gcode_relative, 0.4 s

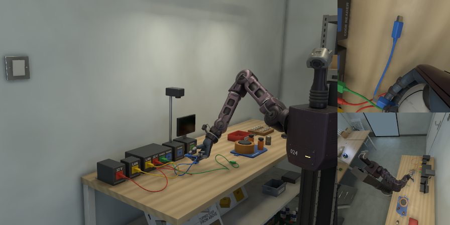R 319 -451 76, 98 -6 -17, -16 5 -99, 5, tips 13 30 104, 20 47 106, 5 48 105, -9 36 47, -18 35 43. Base. Camera 1142 791 574, -48 -85 -20, -87 49 1

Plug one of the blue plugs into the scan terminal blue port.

G91 G1 X12.5 Y-28.4 Z-9.1 A-2.4 B-5.7 C2.7 S0.0
